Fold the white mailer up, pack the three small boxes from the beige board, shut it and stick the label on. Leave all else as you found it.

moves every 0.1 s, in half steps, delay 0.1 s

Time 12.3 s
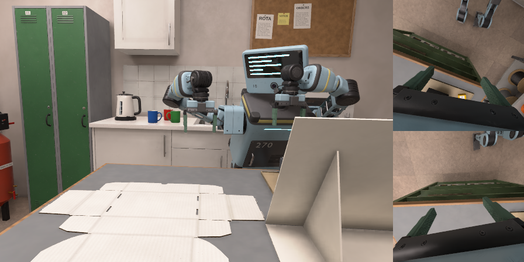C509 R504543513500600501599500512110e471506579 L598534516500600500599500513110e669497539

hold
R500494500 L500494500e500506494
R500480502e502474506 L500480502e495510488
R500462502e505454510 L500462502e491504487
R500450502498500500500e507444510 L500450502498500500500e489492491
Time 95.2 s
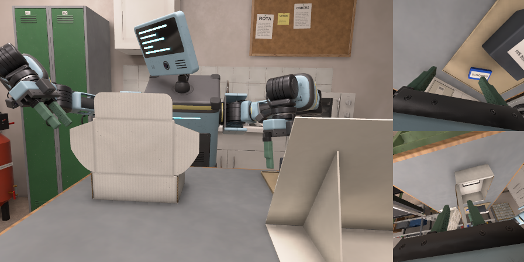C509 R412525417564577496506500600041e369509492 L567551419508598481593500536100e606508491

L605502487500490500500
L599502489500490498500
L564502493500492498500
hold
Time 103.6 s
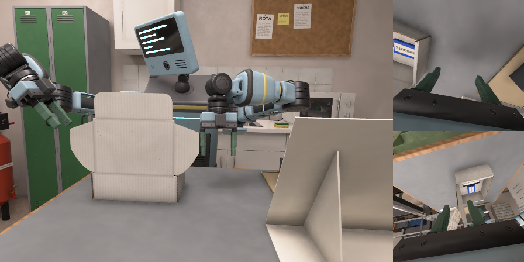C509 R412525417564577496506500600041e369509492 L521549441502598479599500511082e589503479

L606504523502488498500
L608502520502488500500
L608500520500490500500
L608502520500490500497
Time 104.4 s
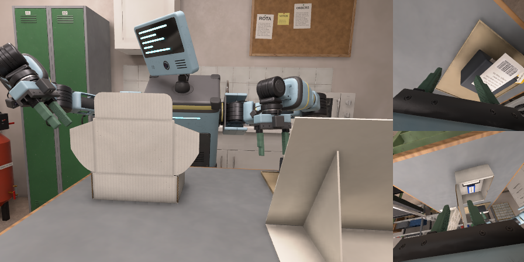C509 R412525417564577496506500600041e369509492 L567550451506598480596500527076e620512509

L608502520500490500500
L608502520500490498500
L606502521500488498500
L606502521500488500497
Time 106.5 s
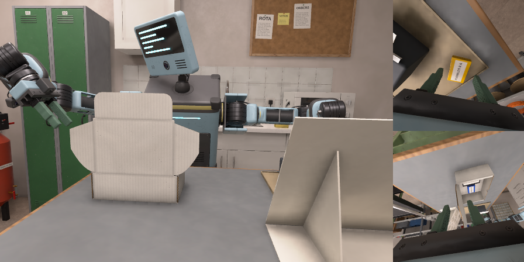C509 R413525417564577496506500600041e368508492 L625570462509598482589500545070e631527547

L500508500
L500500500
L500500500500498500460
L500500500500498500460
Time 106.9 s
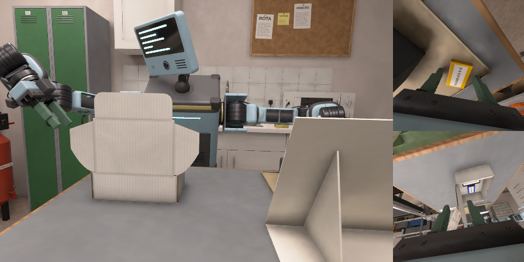C509 R412525417564577496506500600041e368509492 L625573462509598482589500545070e631527548

L500500500500500500460
L500500500500500500460
L500500500500500500490
L500500500500500500490
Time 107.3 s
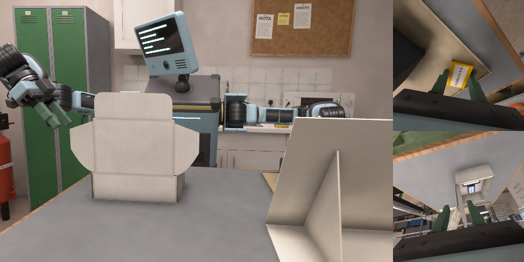C509 R412525417564577496506500600041e368509492 L625573462509598482589500545044e631527548

L500500500500500500490
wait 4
L500454500
L498410500
L486392497500502500500
L472404494500504500500
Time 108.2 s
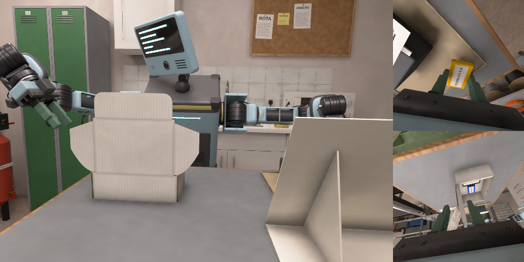C509 R412525417564577496506500600041e368509492 L624561462509598481589500545044e631526547

L441434488502506500500
L411468484502508500500
L396490479500510498500
L394500479500512500500
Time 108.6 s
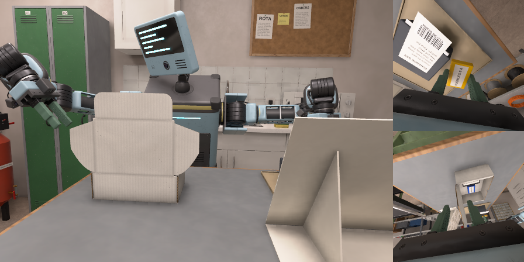C509 R412525417564577496506500600041e368509492 L610549459509598481591500541044e630522538

L392502480500512502500e486478445
L392502480500510502500e482472441
L394502477500510500500
L394502479500510500500
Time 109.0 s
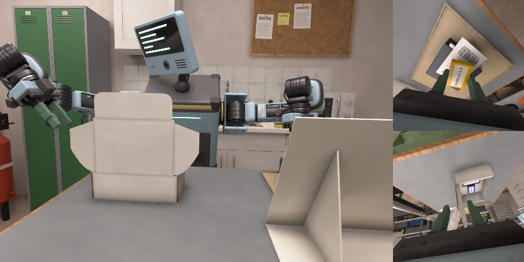C509 R412526417564577496506500600041e368508492 L587549454507598481594499533044e628517526

L392502480500512500500
L392502480500512500500
L392502478500510502500e455472425
L394502477500510502500
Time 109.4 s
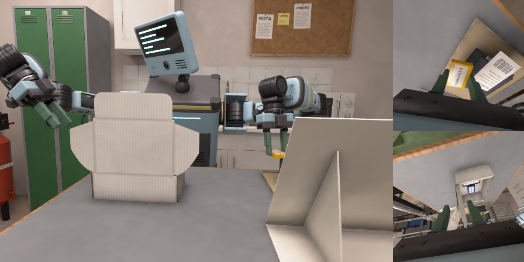C509 R412525417564577496506500600041e368509492 L563549449506598480597499526044e620512510

L394500479500510500500
L394502479500512500500
L394502479500512502500e431480433
L392502480498510502500e425478437
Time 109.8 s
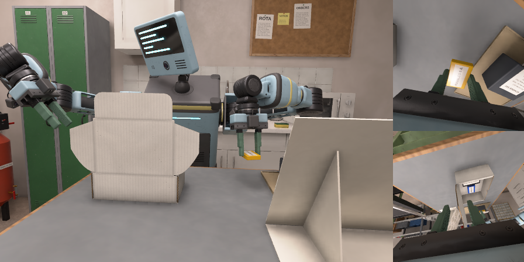C509 R412525417564577496506500600041e368509492 L541550445505598480598499518044e608507493

L392502480498510500500
L394502479500512500500
L394502477500512502500
L392502480500510502500
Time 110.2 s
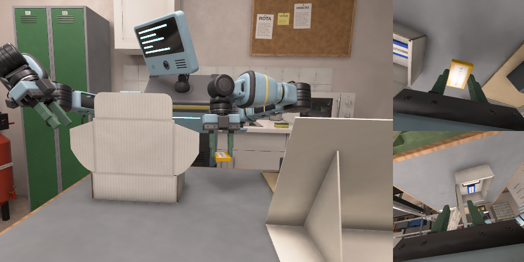C509 R412525417564577496506500600041e368508492 L518550440503598480600499510044e591503480

L392502480498510500500e405488463
L392500480498510500500
L394500479500510500500
L394502479500512502500
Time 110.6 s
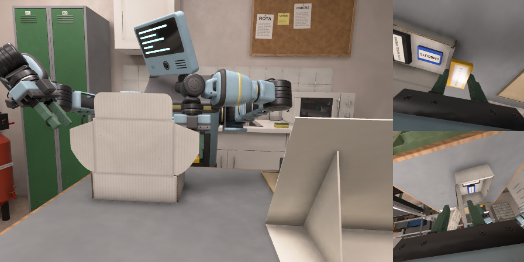C509 R412525417564577496506500600041e368509492 L494551436501598480600499503044e570502471

L394502477498512502500
L400502479498510502500
L437500488
L478500498500502500500
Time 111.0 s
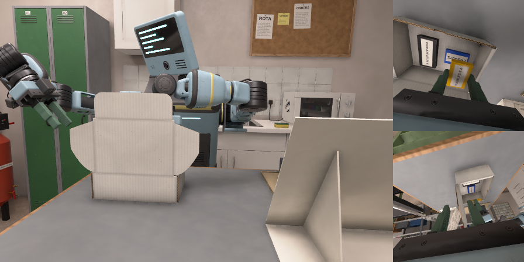C509 R412525417564577496506500600041e368509492 L473551431499598480600500495044e548503468

hold
L504500500
hold
hold
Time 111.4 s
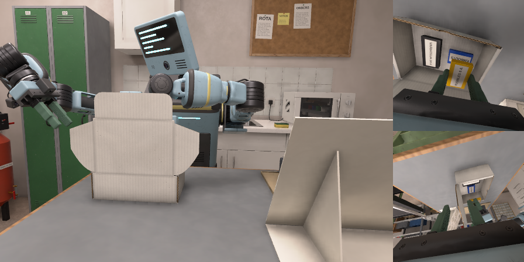C509 R413525417564577496506500600041e368509492 L472551431499598480600500495044e545503468

L502528500
L502558500
L500572498
L500568498
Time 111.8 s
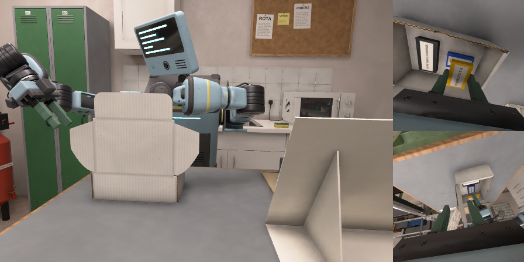C509 R412525417564577496506500600041e368509492 L472559431499598480600500495044e546506467

L500556500
L500544500498500500510
L500524500500500500509
L500508500500500500500
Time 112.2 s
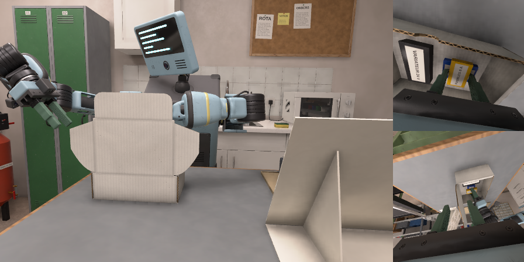C509 R412525417564577496506500600041e368509492 L472570431499598479600500495054e546513466

L500500500
hold
hold
L500456500e500470506
L502412500
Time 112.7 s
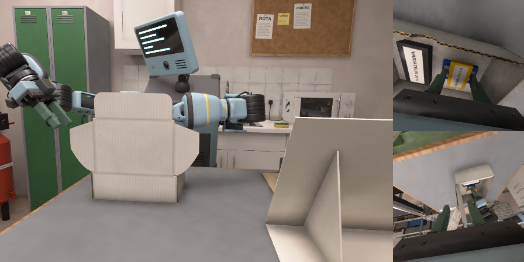C509 R412525417564577496506500600041e368509492 L472571431499598479600500495053e546513466

L508392499504492504500
L520402497511482509497
L539418489517466515500
L557440484523454520500
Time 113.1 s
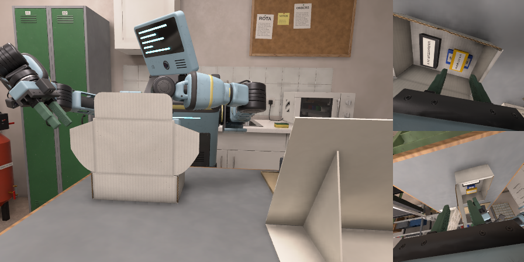C509 R412525417564577496506500600041e368508492 L474551431497598482600503501050e548503467

L563458484528448524500
L563466486528448524496
L561470486528448524500
L561470484528448524497
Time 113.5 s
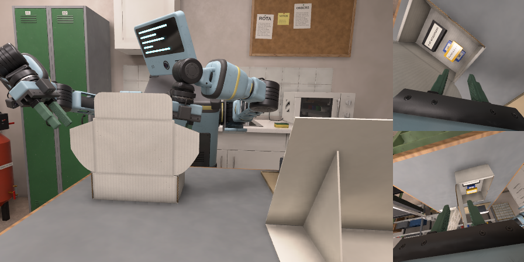C509 R412525417564577496506500600041e368508492 L487540428484599498591516538046e560503469

L563470484528448524500
L563470484528448522500
L559472482528448522500e555504518
L553474478528448524497
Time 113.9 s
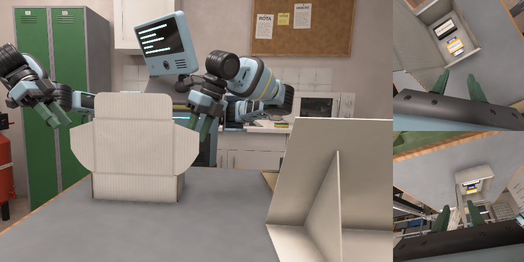C509 R412525417564577496506500600041e368508492 L500534424465594507565518573043e573505471

L540474469526448524500
L525476460526448524500
L504482448528448524500
L492486442526452522500
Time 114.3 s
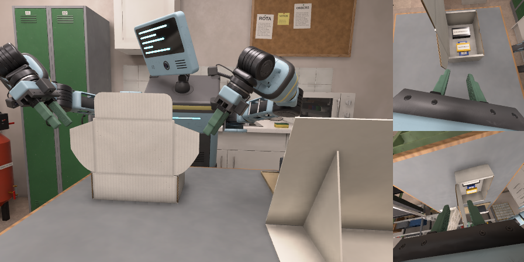C509 R413525417564577496506500600041e368509492 L509528418446584508529510595040e580507474

L489492461515470513500
L497496486504488506500
L498498500500498502500
L500500500
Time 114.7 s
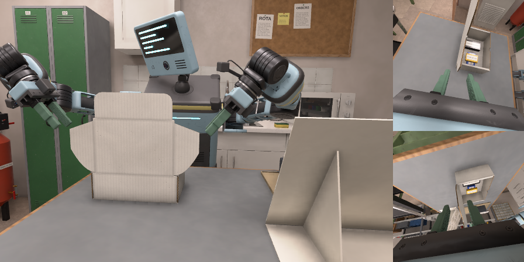C509 R412525417564577496506500600041e368509492 L508526410436577504505500600040e578508472

hold
hold
R522526498500500500494 L478526502500500500495
R544552495500500500489 L456552503500500500490
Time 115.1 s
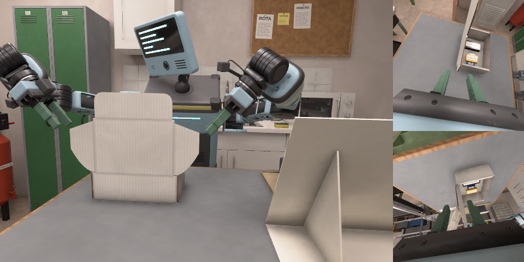C509 R412525417564577496506500600041e368509492 L508526410436577504505500600040e578508472

R552564492 L446566504
R548558493 L452558501
R530536498 L470536502
hold
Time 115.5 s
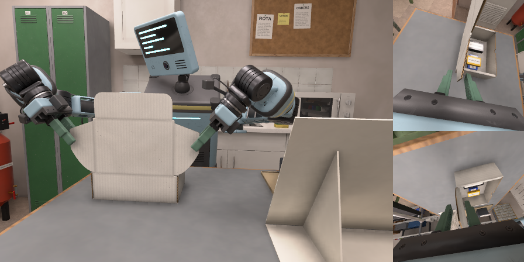C509 R422537416564577496506500600030e368515491 L498538410436577504505500600030e576514470

R500498500500500500500
R500500500500500502470 L502500500500500500470
hold
R500500500500500500500 L500500500
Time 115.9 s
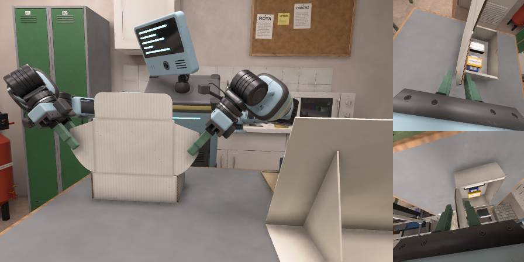C509 R424539416564577496506500600030e368515491 L497540410436577504505500600020e575515470

hold
hold
hold
hold
hold
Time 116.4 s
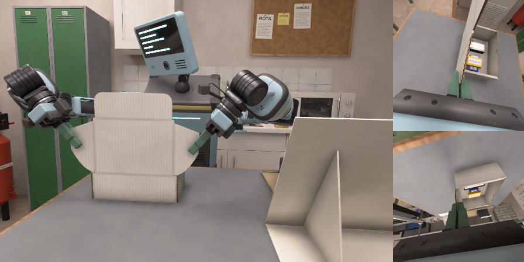C509 R424539416564577496506500600002e369515491 L497540410436577504505500600002e575515470

R506500504500524500500 L504500504500476498500
R513500509500546500500e453494543 L507500508500452498500e560484526
R517500515500556500500e451488550 L507500516500444498500e560478530
R519500513500556500500 L507500514502444498500e546468529
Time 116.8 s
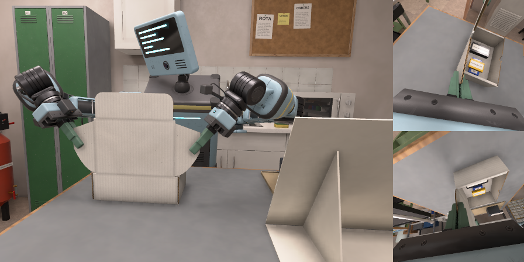C509 R425539417561577482528500596002e364515495 L498540411436576489483500599002e582514473

R521500509500556500500 L505502510502444498500e532464524
R521500507500556500500 L503500508502444498500
R523500506500556500500 L501500508502444498500
R523502506500556500500 L501502508502442498500
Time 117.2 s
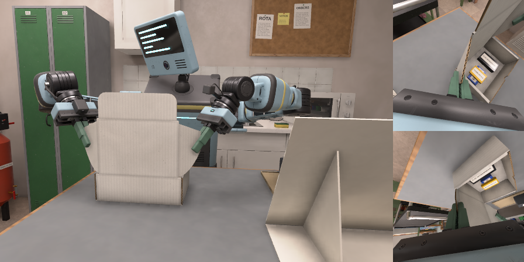C509 R429539420549577458565500576002e357512503 L498539414446576464445500584002e590507478

R525502506498556500500 L499504508500442498500
R526504504496556500500e517468489 L498504506498444498500
R526506502494554500500 L498506506496444500500
R528506502492554499500 L496506504494444500500
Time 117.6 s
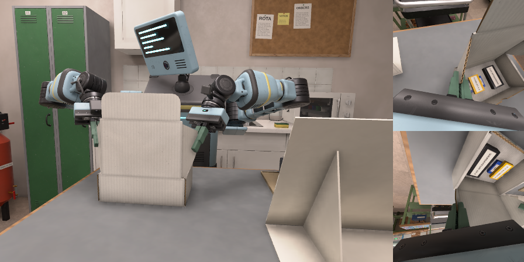C509 R435539421528575440590501543002e359506503 L498540416464574443416501554002e588500480

R526508502490556499500 L496508504494442502500
R528508502488556497500 L496508502490444505500
R526510500484552495500 L498510504486446505500e443480484
R524514502480548495500e555488458 L500512504482452507500
